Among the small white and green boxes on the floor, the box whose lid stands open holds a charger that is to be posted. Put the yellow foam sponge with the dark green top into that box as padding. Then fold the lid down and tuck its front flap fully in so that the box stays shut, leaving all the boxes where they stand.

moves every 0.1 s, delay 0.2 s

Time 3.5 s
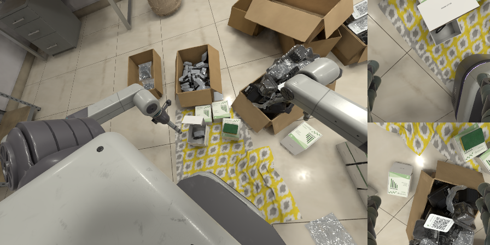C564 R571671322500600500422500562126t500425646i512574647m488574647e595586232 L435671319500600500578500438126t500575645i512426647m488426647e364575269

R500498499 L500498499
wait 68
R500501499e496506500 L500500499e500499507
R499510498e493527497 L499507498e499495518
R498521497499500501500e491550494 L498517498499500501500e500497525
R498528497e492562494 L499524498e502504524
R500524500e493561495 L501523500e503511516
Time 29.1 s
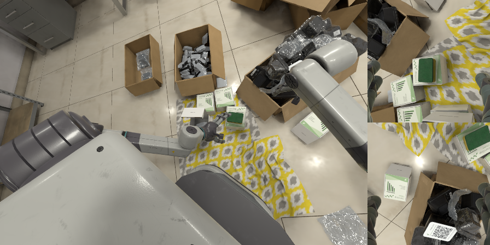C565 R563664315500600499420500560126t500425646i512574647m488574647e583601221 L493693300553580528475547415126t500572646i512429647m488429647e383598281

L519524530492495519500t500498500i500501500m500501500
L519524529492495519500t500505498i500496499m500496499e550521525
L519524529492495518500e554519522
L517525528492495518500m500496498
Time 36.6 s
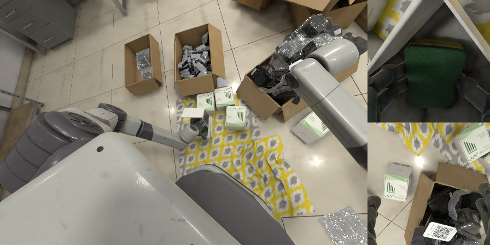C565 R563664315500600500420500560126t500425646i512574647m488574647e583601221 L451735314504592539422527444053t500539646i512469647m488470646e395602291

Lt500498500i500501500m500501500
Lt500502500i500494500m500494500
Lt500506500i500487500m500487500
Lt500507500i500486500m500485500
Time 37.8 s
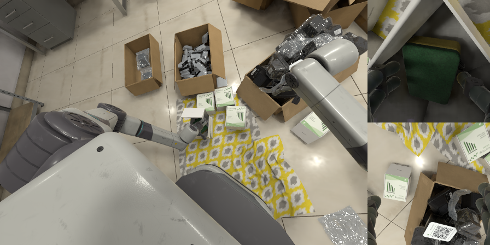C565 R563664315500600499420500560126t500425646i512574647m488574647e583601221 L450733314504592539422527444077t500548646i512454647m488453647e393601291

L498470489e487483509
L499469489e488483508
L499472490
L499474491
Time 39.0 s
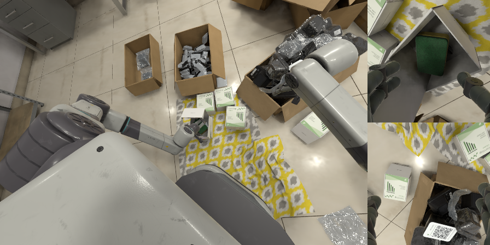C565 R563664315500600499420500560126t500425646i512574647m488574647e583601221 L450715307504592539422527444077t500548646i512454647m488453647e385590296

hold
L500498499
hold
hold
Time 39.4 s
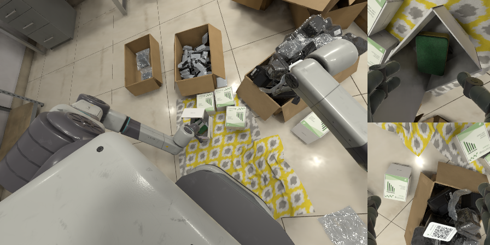C565 R563664315500600499420500560126t500425646i512574647m488574647e583601221 L450715307504592539422527444077t500548646i512454647m488453647e385590296

hold
hold
hold
hold
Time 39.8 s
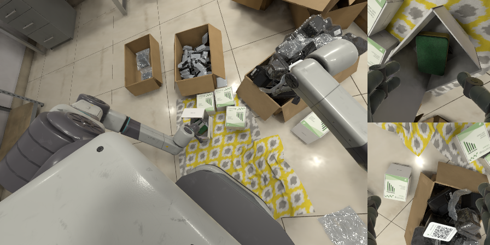C565 R563664315500600499420500560126t500425646i512574647m488574647e583601221 L450715307504592539422527444077t500548646i512454647m488453647e385590296

hold
hold
hold
hold
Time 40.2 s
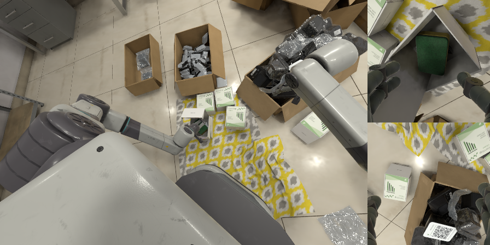C565 R563664315500600499420500560126t500425646i512574647m488574647e583601221 L450715307504592539422527444077t500548646i512454647m488453647e385590296

hold
hold
hold
hold
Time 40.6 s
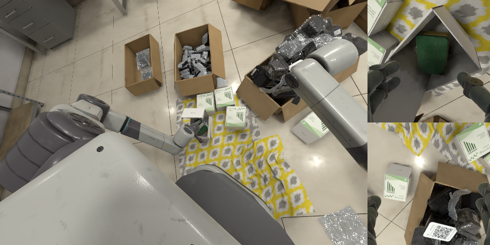C565 R563664315500600499420500560126t500425646i512574647m488574647e583601221 L450715307504592539422527444077t500548646i512454647m488453647e385590296

hold
hold
hold
hold
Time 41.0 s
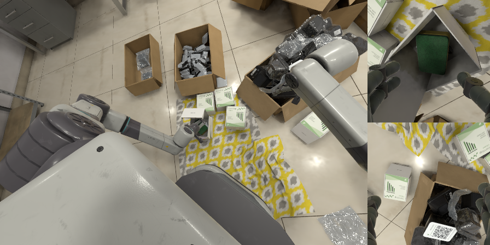C565 R563664315500600499420500560126t500425646i512574647m488574647e583601221 L450715307504592539422527444077t500548646i512454647m488453647e385590296

hold
hold
hold
hold
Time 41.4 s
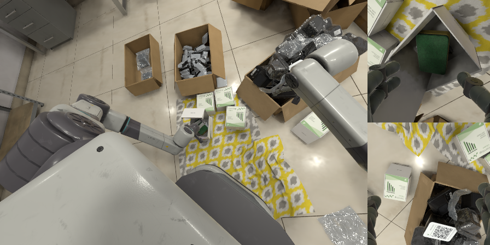C565 R563664315500600499420500560126t500425646i512574647m488574647e583601221 L450715307504592539422527444077t500548646i512454647m488453647e385590296

hold
hold
hold
hold
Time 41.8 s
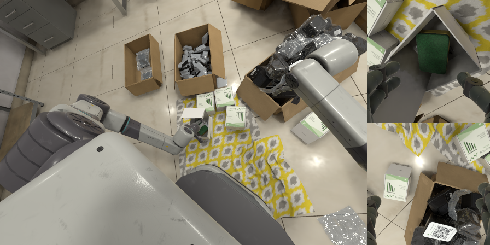C565 R563664315500600499420500560126t500425646i512574647m488574647e583601221 L450715307504592539422527444077t500548646i512454647m488453647e385590296

hold
hold
hold
hold
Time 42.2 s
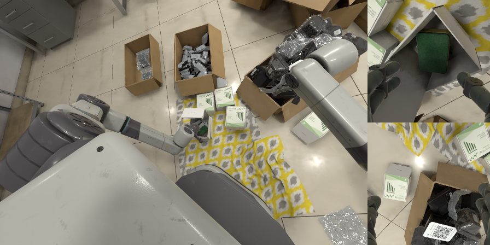C565 R563664315500600499420500560126t500425646i512574647m488574647e583601221 L450715307504592539422527444077t500548646i512454647m488453647e385590296

hold
hold
hold
hold
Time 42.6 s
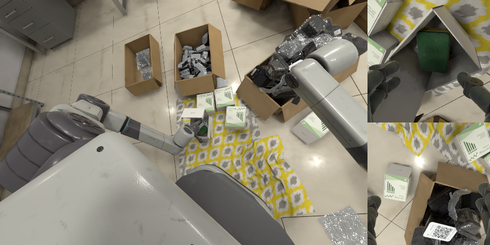C565 R563664315500600499420500560126t500425646i512574647m488574647e583601221 L450715307504592539422527444077t500548646i512454647m488453647e385590296

L499493492499496499500t500502500i500498500m500498500
L498486484497492498500t500508500i500492500m500492500
L498479477496488497500t500513500i500487500m500487500
L498476474495485496500t500516500i500483500m500483500
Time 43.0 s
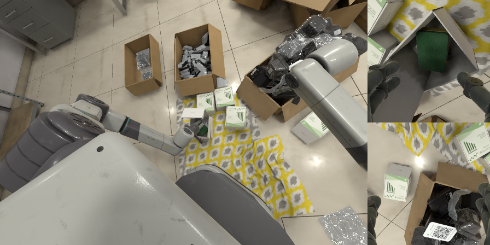C565 R563664315500600499420500560126t500425646i512574647m488574647e583601221 L449712304503593537425527439081t500550646i512452647m488451647e383589295

L497474471494484496500t500518500i500482500m500485500
L497473471494484496500t500512501m500486500
L497471472494483496500t500507500i500491499
L498470474495483496500t500505499
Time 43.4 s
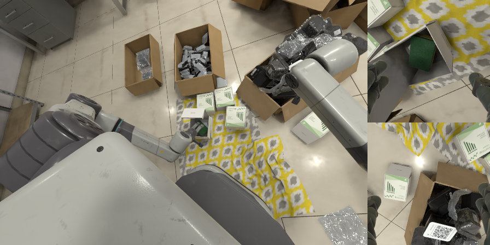C565 R563664315500600499420500560126t500425646i512574647m488574647e583601221 L448702293501595530442525423121t500570646i512431647m488432647e379584294

L498470478495483497500i500498500m500499500e493485504
L498469479494483497500t500502499e493483506
L498468482494483496500e493481506
L498469485494483496500
